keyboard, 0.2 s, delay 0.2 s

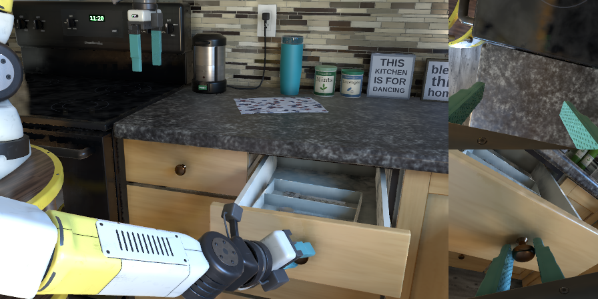R 138 442 686, 60 38 70, 68 -71 -20, 31. L -212 181 1232, 0 100 0, 30 0 96, 110. Camera 484, 0 33 94, 100 -1 0

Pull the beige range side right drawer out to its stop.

R> a9 s26 x31
